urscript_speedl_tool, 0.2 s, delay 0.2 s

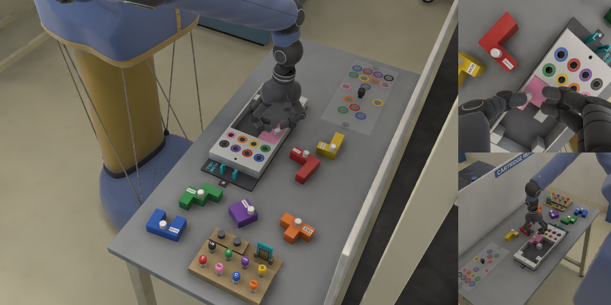R 142 987 1006, -5 100 -2, -100 -5 -8, 23, tips 0 -24 160, 15 21 160, -15 21 160. Base. Camera 1916, 1 74 68, 100 -1 0

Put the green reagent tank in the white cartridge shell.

speedl(in_tool([0.222, 0.153, 0.002, 0.03, -0.07, 1.30]), a=5)
rq_move(220)
set_thumb([0.000, 0.000, 0.000])
set_index([0.000, 0.000, 0.000])
set_middle([0.000, 0.000, 0.000])
set_base([0.000, 0.000, 0.00])
